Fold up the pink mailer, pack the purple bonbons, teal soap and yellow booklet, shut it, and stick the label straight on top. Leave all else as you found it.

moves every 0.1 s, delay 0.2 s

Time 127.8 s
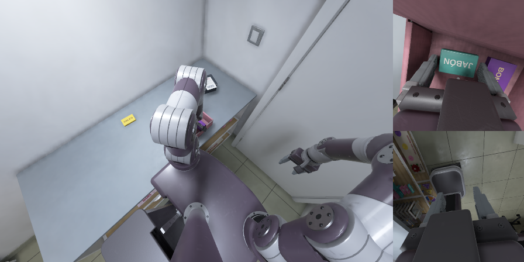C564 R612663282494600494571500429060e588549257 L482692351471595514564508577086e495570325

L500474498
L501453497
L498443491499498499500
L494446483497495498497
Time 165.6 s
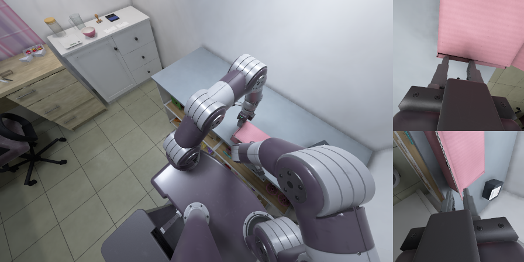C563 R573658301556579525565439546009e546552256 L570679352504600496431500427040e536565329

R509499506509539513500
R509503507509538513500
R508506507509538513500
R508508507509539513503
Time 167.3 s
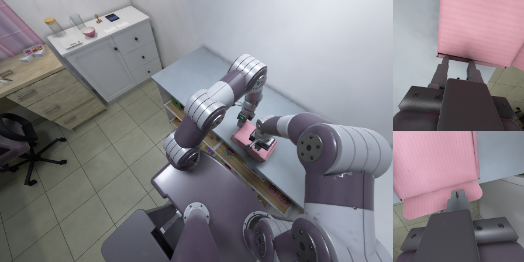C563 R580663307525597496569479431004e560553267 L570679352504600496431500427040e535565329

R493514492
R494516492
R494517493
R495518494
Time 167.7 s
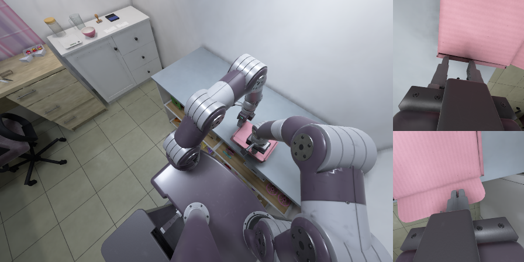C563 R578669304525597496569479431004e559556269 L570679352504600496431500427040e536565329

R496517495
R496516495
R495514494
R495514495500500499500
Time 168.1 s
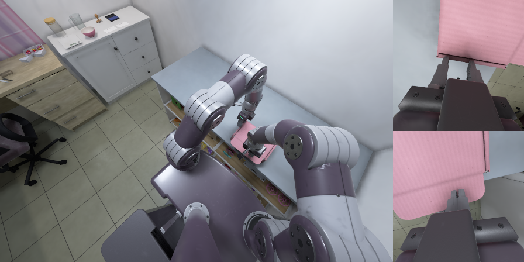C563 R576676302525597496569480431004e558560271 L570679352504600496431500427040e535565329

R496515495501500499500
R498515497502500499500
R500515499502500499500
R501515500502500498500
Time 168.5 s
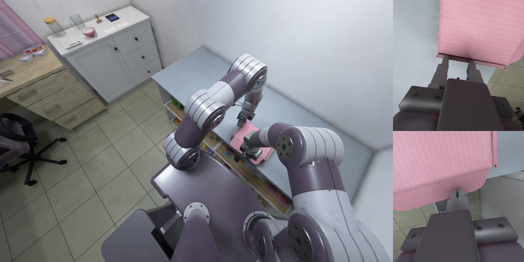C563 R574682300526597497569479431004e557565272 L570679352504600496431500427040e536565329

R502515501503500497500
R502516501503500497500
R503517502503500497500
R504515502
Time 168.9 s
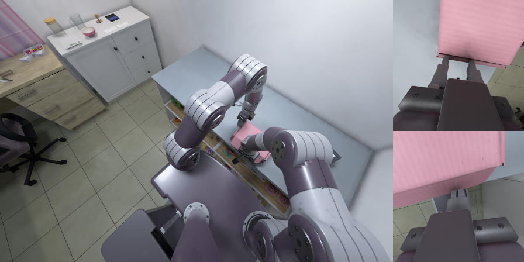C563 R574687301529596501568480430003e556569272 L571679352505600496431500427040e536565329

hold
L500506500500500501500
hold
hold
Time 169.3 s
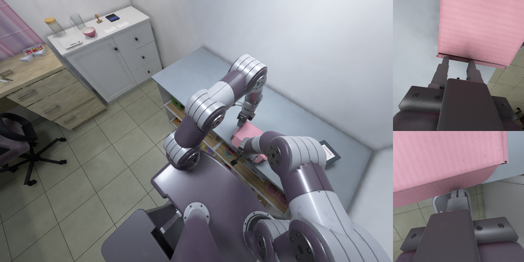C563 R574689301532595504567480429002e555572271 L571679353505600496431501427040e537566330

hold
hold
R501504499
R499500496
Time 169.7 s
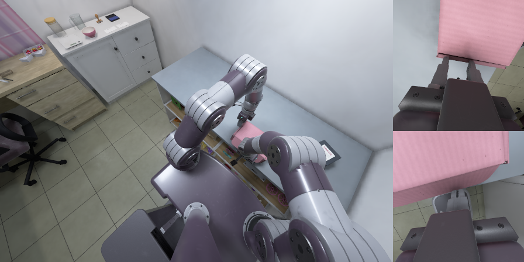C563 R574689301532595504567480429003e555572271 L571679353505600496431500427040e536566330

R497502494500499500500
R496505494500500499500
R498508497502500498500
R501508502503500497500
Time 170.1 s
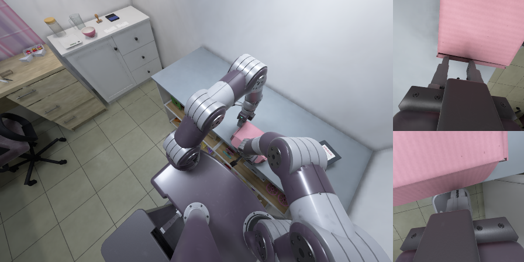C563 R573689299532595504568480429004e554571269 L570679352504600496431500427040e536565329

R504505504503500498500
R506501506502500498500
R506496507
R505492506
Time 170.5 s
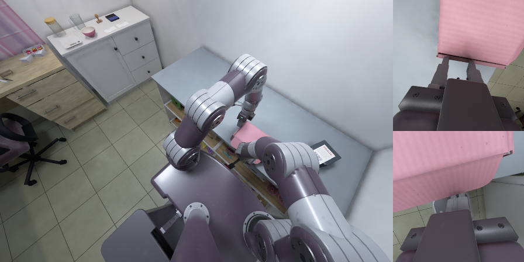C563 R573692299535593507567480429004e553575267 L571679352504600496431500427040e536565329

R504489505
R504489505
R503493503
R501497502
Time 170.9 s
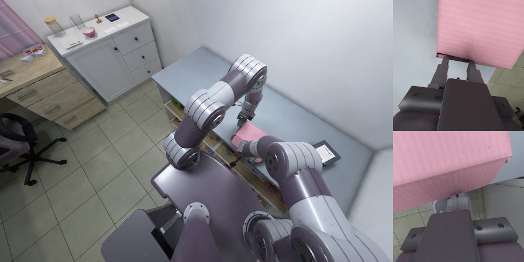C563 R574690301536593508567480428004e554573267 L571679352504600496432500427040e536565329

hold
hold
R502493503499500501500
R504486505499500502500
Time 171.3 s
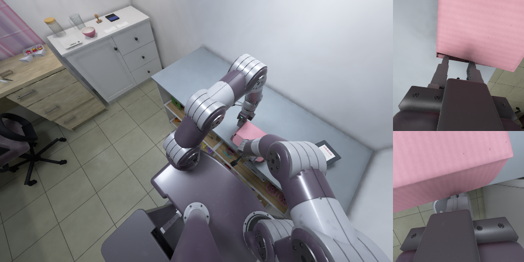C563 R575688301536593508567480428004e554572267 L570679352504600496432500427040e536565329

R505482506498500503500
R505482506497500503500
R504483505496500503500
R504485506496500503500e506485508 Le501504500
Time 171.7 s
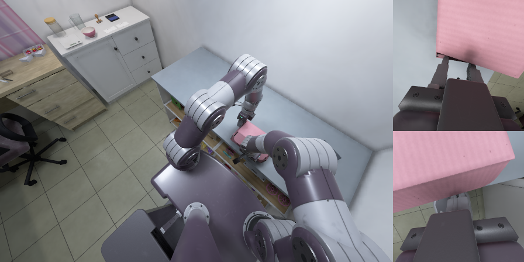C563 R576682303533594506567480429004e555568268 L571679352504600496432500427040e536565329

R506488507496500504500
R507492508495500505500
R508497509495500505500
R508499509496500504500
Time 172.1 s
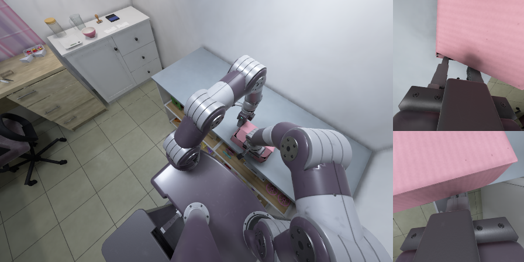C563 R578677305529596500568480430004e558562270 L571679352504600496432500427040e536566329

R507500508497500503500
R506501507497499503500
R504504505
R502505503
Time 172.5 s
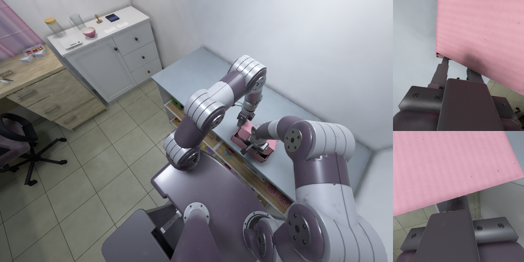C563 R581677307523597494569479431004e562562274 L571679352504600496432500427040e535566329

R501504501
hold
hold
R501502501 L499504499
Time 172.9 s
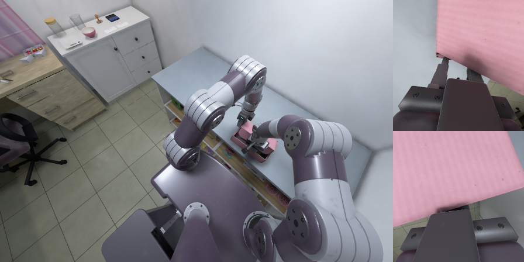C563 R582678308522597493570479432004e563564276 L571679352504600496432500427040e536566329

R501503501 L499502499
L499496500
L499489501501500501474
L504476505
L511468506501501501478
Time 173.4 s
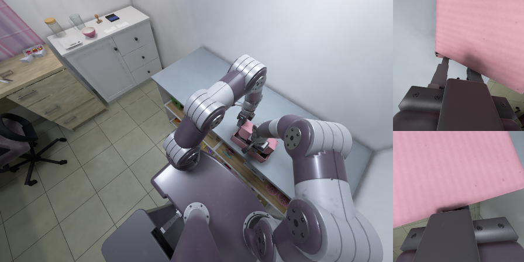C563 R582679308522597493570479432003e563564276 L570678352504600496432500427040e535566328

L522472498501500502500
L532482485501500502500
L538492475502500502500
L538499470
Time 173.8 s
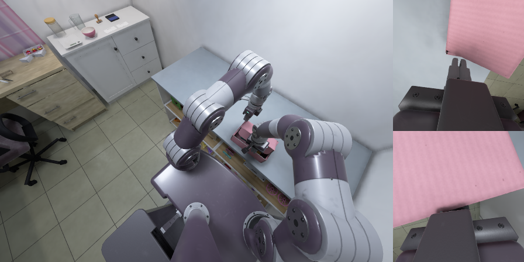C563 R582679308522597493570479432003e563564276 L577668352502600498432500427005e535561325

L527508471501500501500
L513514475
L502515483
L497511491
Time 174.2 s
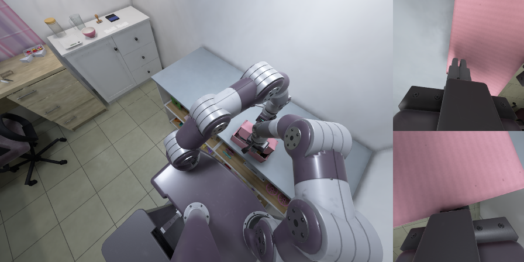C563 R582679309522597493570479432003e562564276 L589669341499600500432500427005e543564318

L496508496
R500502499 L496510495
R500500499501501499500 L496511496
R499498498 L497511497
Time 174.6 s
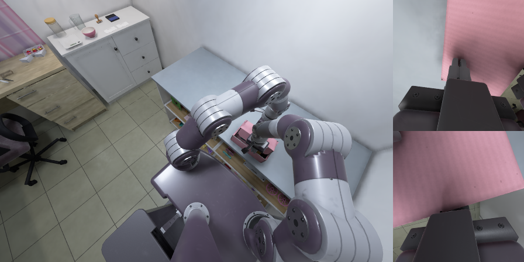C563 R582679309522597493570479432003e563564276 L589672338500600500432500427004e545565317

R497496496501500499500 L497510497
R495496494 L498509498
R490493488500500500500 L498507498
R488490481499500501500 L498505498
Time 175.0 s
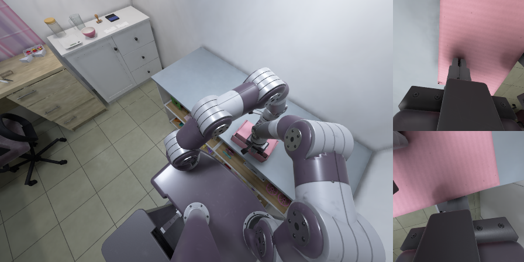C564 R581678307523597494570479431004e562563275 L588676337500600500432500427004e545567316

R500486475498500503500 L498505498
R516483474498500504500 L498507498
R528482475498500504500 L498511499
R532483476497500503500 L498514499
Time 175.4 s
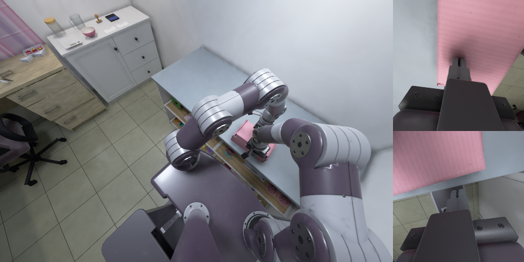C563 R580673299521598493570480432004e561558270 L589677337500600500432500427004e546568316

R533483476497500503500 L498515498
R533482477497500503500
R534482477498500503500
R532483479498500503500
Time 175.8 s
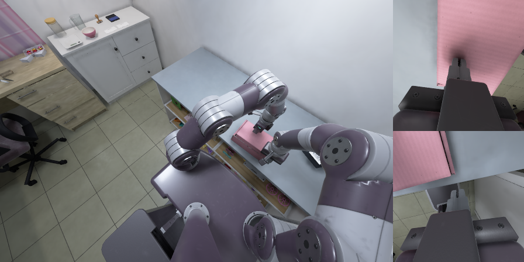C563 R593666290516598491571482432004e569552263 L589677337500600500432501427004e546568317

R521489487
hold
R502499500499500500500
hold
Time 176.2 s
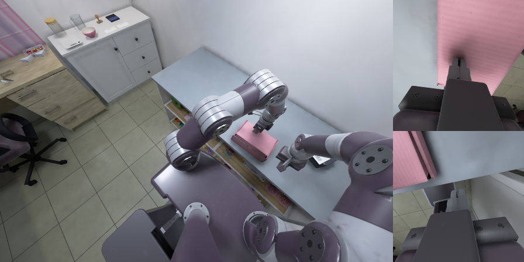C563 R603660283513599489572483433004e575547256 L589677337500600500432500427004e546568317

hold
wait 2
R502500500
hold
R502501501
